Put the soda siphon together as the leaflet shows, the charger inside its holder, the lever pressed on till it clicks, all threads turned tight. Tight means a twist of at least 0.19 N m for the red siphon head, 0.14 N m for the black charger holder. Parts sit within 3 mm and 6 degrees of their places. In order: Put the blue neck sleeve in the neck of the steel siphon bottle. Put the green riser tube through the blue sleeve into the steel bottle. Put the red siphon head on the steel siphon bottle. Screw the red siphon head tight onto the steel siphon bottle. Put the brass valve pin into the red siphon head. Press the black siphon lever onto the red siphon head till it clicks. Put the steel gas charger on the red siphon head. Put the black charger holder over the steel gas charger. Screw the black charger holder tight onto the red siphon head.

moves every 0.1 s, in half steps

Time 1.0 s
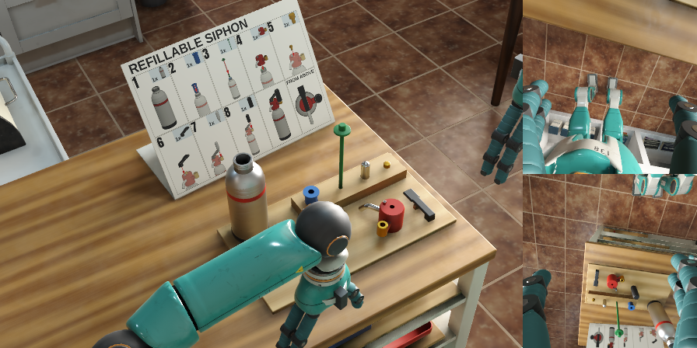C545 R584674435499600501424500434126t500425646i512574647m488574647e640653401 L509731397499600500575500566126t500575645i512426647m488426647e449682353

hold
R502494500e501490492 L500494500
R504478497e500470480 L500478500e504490499
R503460495502500502500e500448469 L502458498502500502500e506476497
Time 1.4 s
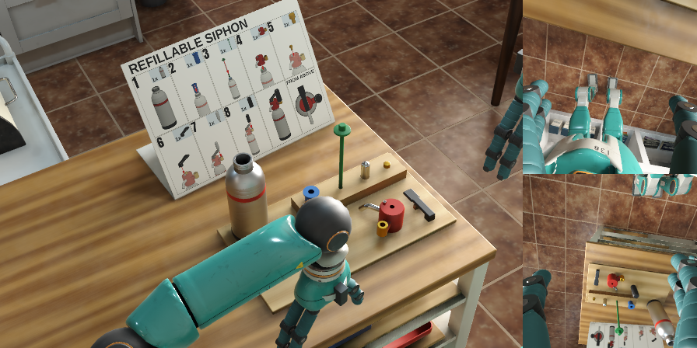C545 R584671434499600501425500434126t500425646i512574647m488574647e639650399 L509727397499600500575500566126t500575645i512426647m488426647e449681353

R503448493e500436465 L502446498e509462494
R503444495502500502500e496432468 L502442500502500502500e512456490
R502450498e497436474 L500450500e512456488
R502456500e500440478 L500456500e512456486
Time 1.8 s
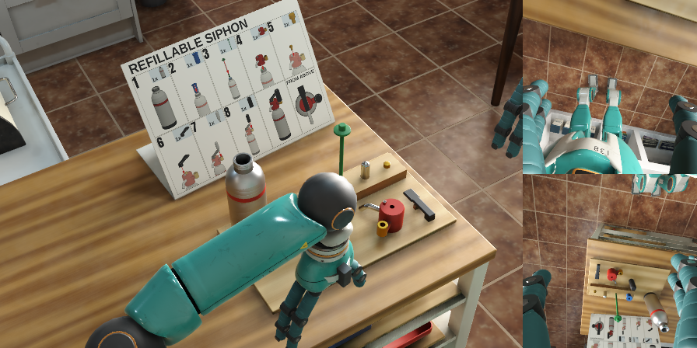C545 R585659433498600503425500434126t500425646i512574647m488574647e639636392 L509715397498600502575500566126t500575645i512426647m488426647e451672351

R500462500e500440480 L500462500e513456483
R498464500e498438480 L500464500e515458481
R496470503498500500500e497440486 L500472500e516464479
R493488507498500498500e495452495 L498490502498500498500e515478481
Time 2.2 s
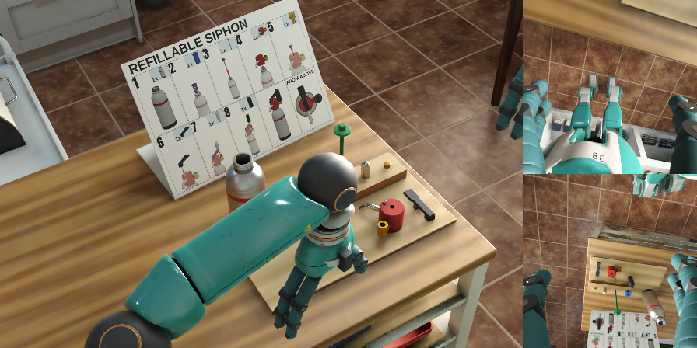C545 R585651433498600502425500434126t500425646i512574647m488574647e638623388 L509708397498600502575500566126t500575645i512426647m488426647e454663347

R492504512 L498508502495500497500e507500493
R495508507498500498500
R498502502 L498502502
hold
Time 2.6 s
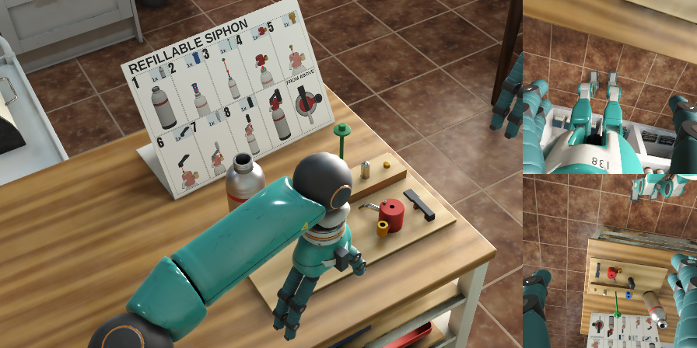C545 R583653435500600500425500434126t500425646i512574647m488574647e637620389 L509710397500600499575501566126t500575645i512426647m488426647e455663346

hold
B503499502
B514497510
B530495520
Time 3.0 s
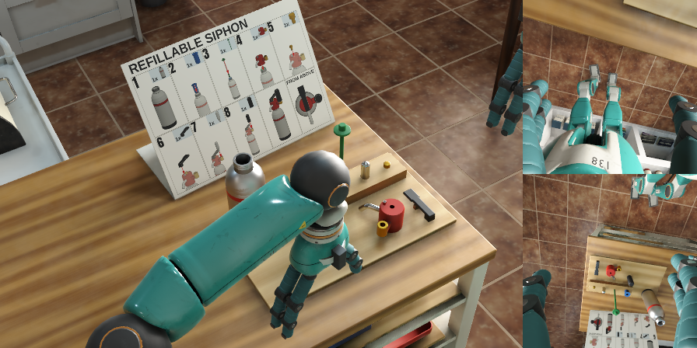C545 R580652437499600501426500433126t500425646i512574647m488574647e635620391 L506709398499600500574501567126t500575645i512426647m488426647e454663347

B543493529
B550491534
B550491534
B543492529
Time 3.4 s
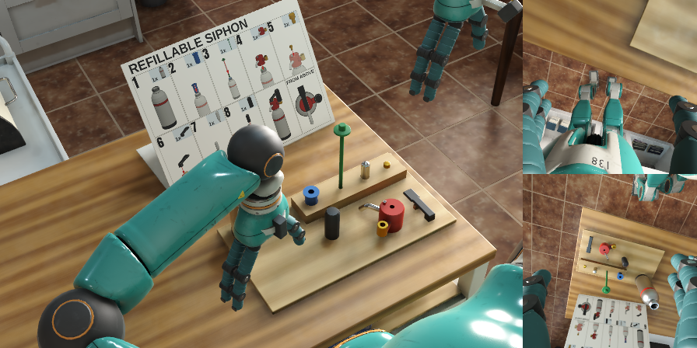C545 R556653459500600500433500426126t500425646i512574647m488574647e617620415 L486710413500600500567501574126t500575645i512426647m488426647e441663354

B530495520
B513498509
hold
hold
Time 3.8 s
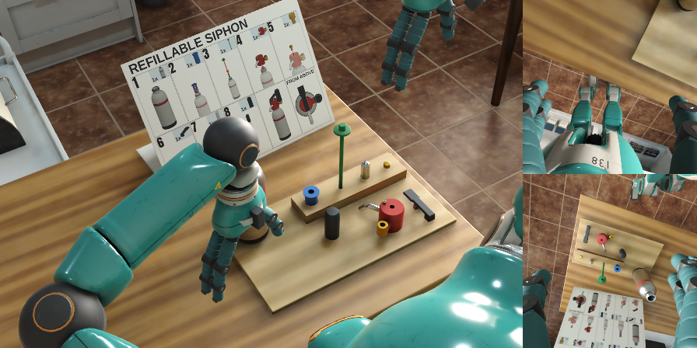C545 R550652462500600501435500424126t500425646i512574647m488574647e609620425 L481709415500600500565501576126t500575645i512426647m488426647e435663357

hold
hold
hold
hold
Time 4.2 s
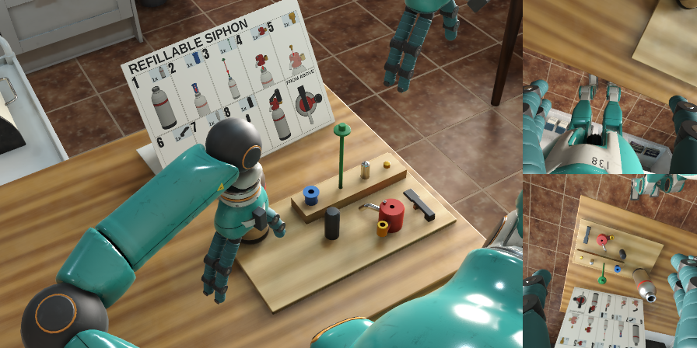C545 R550653463500600501435500424126t500425646i512574647m488574647e610620424 L481710415500600500565501576126t500575645i512426647m488426647e436663357

hold
hold
hold
hold
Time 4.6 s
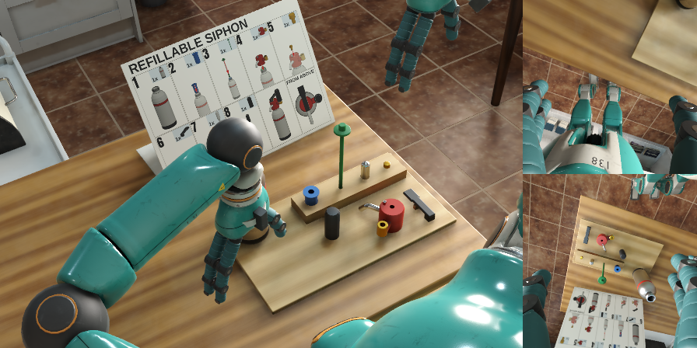C545 R550653462499600501435500424126t500425646i512574647m488574647e610620424 L482709415499600500565501576126t500575645i512426647m488426647e436663357

R500500502
R507500503500500502500
R512504508501500504500
R517506515501498506500
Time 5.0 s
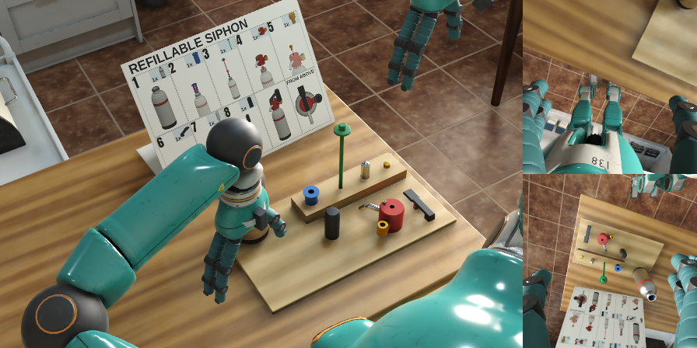C545 R552653463498600501435499424126t500425646i512574647m488574647e611621425 L482709415499600500565501576126t500575645i512426647m488426647e436663357

R520510521499498506500
R525512524499498508500
R525518528499496508500
R524524530500494510500
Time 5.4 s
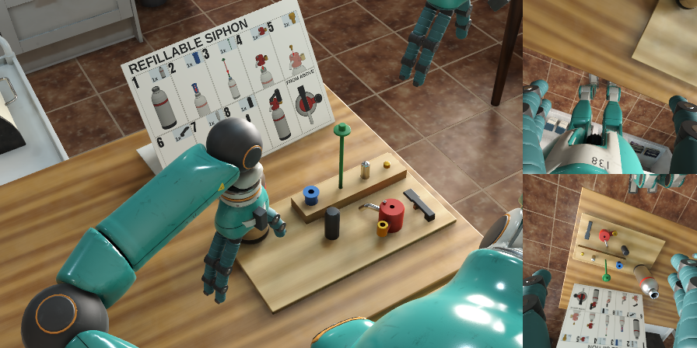C545 R557656469491600500437495422126t500425646i512574647m488574647e617626428 L482709415499600500565501576126t500575645i512426647m488426647e436663357

R522530533500492510500e532544533
R517534536500488510500e530550539
R509540537500486510500e524554542
R500546535499484508500e517556546
